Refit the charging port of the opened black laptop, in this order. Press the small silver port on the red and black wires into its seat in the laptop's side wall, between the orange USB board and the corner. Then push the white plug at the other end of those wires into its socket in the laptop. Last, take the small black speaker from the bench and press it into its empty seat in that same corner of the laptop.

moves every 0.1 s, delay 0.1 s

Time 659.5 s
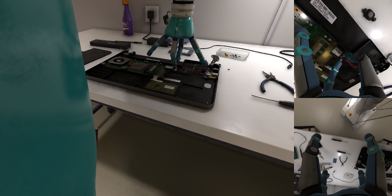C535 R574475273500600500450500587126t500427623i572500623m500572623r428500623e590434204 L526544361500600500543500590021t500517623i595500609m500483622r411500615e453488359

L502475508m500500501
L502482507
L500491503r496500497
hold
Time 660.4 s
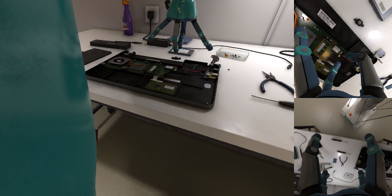C535 R574476274500600500450500587126t500427623i572500623m500572623r428500623e590435204 L527537364500600500543500590023t500518623i596500609m500482623r408500613e454485360

Lt500545501m500451500r495500496
Lt500541496m500457495
Lt500527495m500473494
Lm500487496
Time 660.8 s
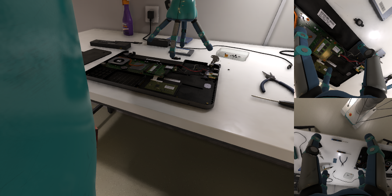C535 R574476274500600500450500587126t500427623i572500623m500572623r428500623e590435204 L527537364500600500543500590116t500565626i596500609m500436626r406500610e454485360

hold
hold
hold
L500499504500499500500t500491500m500509500
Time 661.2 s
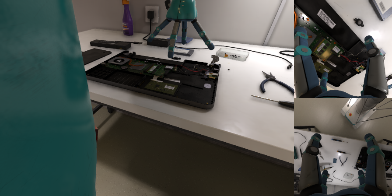C535 R574476274500600500450500587126t500427623i572500623m500572623r428500623e590435204 L527537364500600500543500590126t500573623i596500609m500428623r404500609e454485360

L501499509500497500500t500488500m500512500
L501499512500497500500t500489500m500511500
L501499511500497500500t500491499m500510499
L501498511500497500500t500493500m500511500
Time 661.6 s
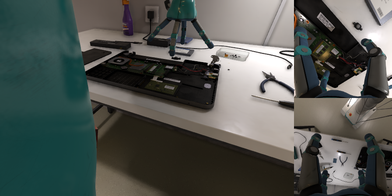C535 R574476274500600500450500587126t500427623i572500623m500572623r428500623e590435204 L528537369500600500539500592106t500560624i596500609m500440623r404500609e455485360

L501498511m500511500
L502499511500498500500t500495500m500512500
L502499511501497500500t500494500m500512499
L501499511501497500500t500493499m500512495
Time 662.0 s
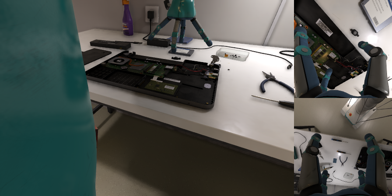C535 R574476274500600500450500587126t500427623i572500623m500572623r428500623e590435204 L529537374500600500536500593086t500553623i596500609m500454623r404500609e457486360

L501499511500497500500t500492500m500512492
L501498511500497500500t500492500m500513489
L501498511500497499500t500492498m500511492
L501499511500497499500t500492495m500511495
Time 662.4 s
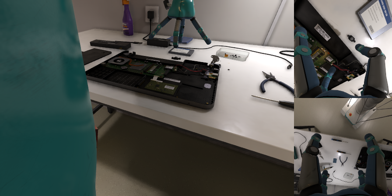C535 R574476274500600500450500587126t500427623i572500623m500572623r428500623e590435204 L529537378500600500532500595064t500545623i596500609m500468614r404500609e459486360

L501499511500497500500t500490491m500510498
L502500511500497500500t500488490m500506499
L502501511501497500500t500488493m500505500
L501503510501498500500t500491496m500503500
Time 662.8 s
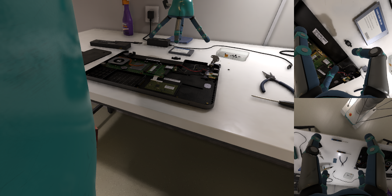C535 R574476274500600500450500587126t500427623i572500623m500572623r428500623e590435204 L530538383500600500528500596041t500532614i596500609m500477611r404500609e462486360

L500505509500499500500t500494498
L500507507500499500500t500495499m500502500
L501508506t500495500
L501509505t500497499m500502499
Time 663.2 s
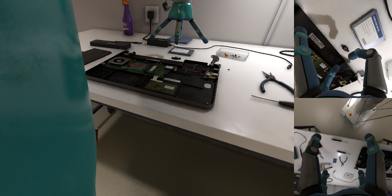C535 R574476274500600500450500587126t500427623i572500623m500572623r428500623e590435204 L531541387500600500526500597030t500524611i596500609m500480611r404500609e464488360

L500510504t500495498i498500502m500507496r501500501
L499510503t500499499i501500500m500502499r500500499
L500510503t500496498i498500502m500506497r502500501
L500509503t500500501i501500499m500496502r499500499
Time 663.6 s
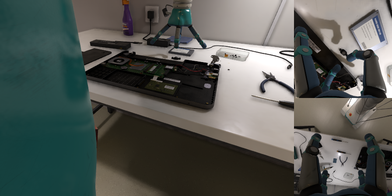C535 R574476274500600500450500587126t500427623i572500623m500572623r428500623e590435204 L531546389500600500526500597022t500519610i596500609m500484609r405500610e465490359

L500509503r498500498
L499505502i503500497r498500498
Lt500501501r497500497
hold
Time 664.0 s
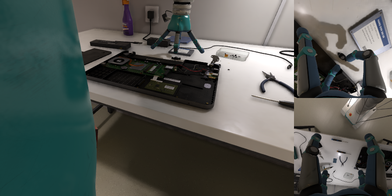C535 R574476274500600500450500587126t500427623i572500623m500572623r428500623e590435204 L531549390500600500526500597025t500519611i594500611m500481611r407500612e466491359

Li502500498r497500497
L500499499
L500505498
L500511497r494500495
L500511497500501500500i502500498
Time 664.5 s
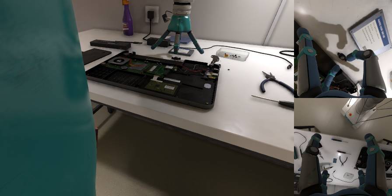C535 R574476274500600500450500587126t500427623i572500623m500572623r428500623e590435204 L531551390500600500526500597026t500520611i593500611m500480611r408500612e466492359

L500507498
L500505499r498500498
L499505500i502500498
L499505500
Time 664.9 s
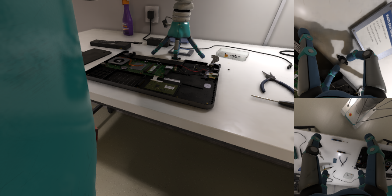C535 R574476274500600500450500587126t500427623i572500623m500572623r428500623e590435204 L532555389500600500527500596026t500520611i592500612m500480611r404500609e466494359

L499504499i502500498
Li502500498r498500498
Li503500497
Li504500497
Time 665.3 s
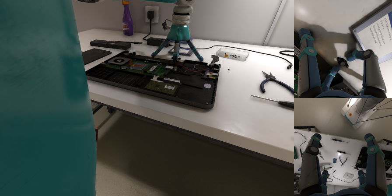C535 R574476274500600500450500587126t500427623i572500623m500572623r428500623e590435204 L532556389500600500527500596026t500520611i592500613m500480611r406500610e466494358

hold
Lt500496500i505500495m500504500r498500498
Lt500495500
Li503500497m500504500
Lt500496500m500504500
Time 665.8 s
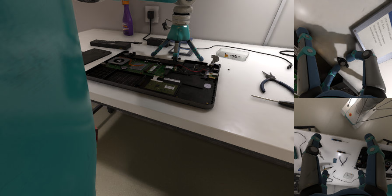C535 R574476274500600500450500587126t500427623i572500623m500572623r428500623e590435204 L532556389500600500527500596019t500516611i594500611m500484611r406500610e466494358

Lt500496500m500504500
Lt500496500m500504500
Lt500496500m500504500
Lt500500499i502500498m500501499
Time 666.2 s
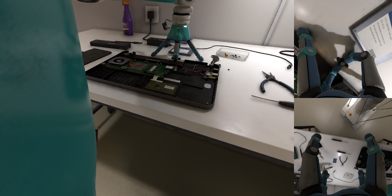C535 R574476274500600500450500587126t500427623i572500623m500572623r428500623e590435204 L532556389500600500527500596012t500512611i594500611m500487611r406500610e466494358

Lt500499499i501500499m500503498r501500500
Li499500501r502500501
Lt500497499i499500501m500504498r502500502
L499496500i499500501
L499492500m500503499r501500501
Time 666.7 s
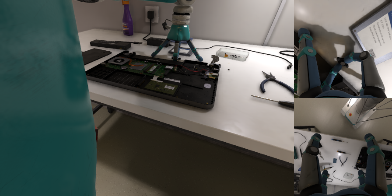C535 R574476274500600500450500587126t500427623i572500623m500572623r428500623e590435204 L532556389500600500527500596012t500512611i592500612m500487610r408500612e466494358

L500490500i499500501
L500488498
L502484495
L504480493
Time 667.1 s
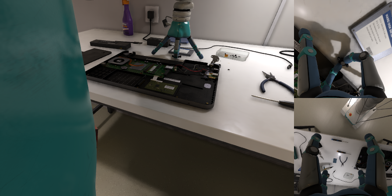C535 R574476274500600500450500587126t500427623i572500623m500572623r428500623e590435204 L532552388500600500527500596011t500511611i591500613m500487611r409500613e465492359

L506479491
L506480491
L503487494
hold
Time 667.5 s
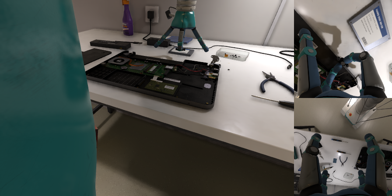C535 R574476274500600500450500587126t500427623i572500623m500572623r428500623e590435204 L534544385500600500527500596011t500511611i591500613m500487611r409500613e466489360

hold
hold
L501495498499509499500
L503491495499520499500
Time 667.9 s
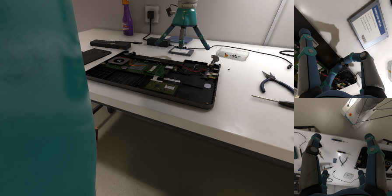C535 R574476274500600500450500587126t500427623i572500623m500572623r428500623e590435204 L534544385500600500531500595011t500511611i591500613m500487611r409500613e466489360

L505488492499530498500
L506489490499536498500
L508492488498539498500
L509496486498540498500
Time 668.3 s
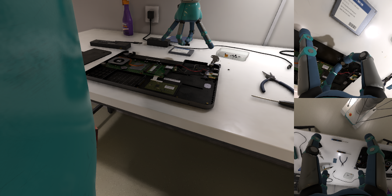C535 R574476274500600500450500587126t500427623i572500623m500572623r428500623e590435204 L537540381502600497574500568011t500511611i591500613m500487611r409500613e467487360

L510499485497540499500
L511501484497538499500
L515503478498525499500
L519505472498511499500e514512495
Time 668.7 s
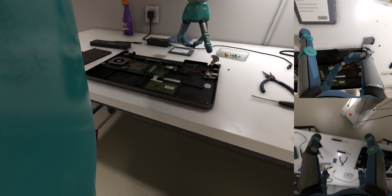C535 R574476274500600500450500587126t500427623i572500623m500572623r428500623e590435204 L543541373502600492597500523011t500511611i591500613m500487611r409500613e471488359

L518505475
L513504481499501500500
L506502490
hold
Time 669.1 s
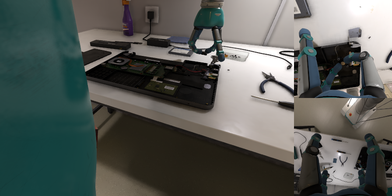C535 R574476274500600500450500587126t500427623i572500623m500572623r428500623e590435204 L549543365501600490598500520011t500511611i591500613m500487611r409500613e476492358

hold
hold
L499504500
L500511500
L500515499
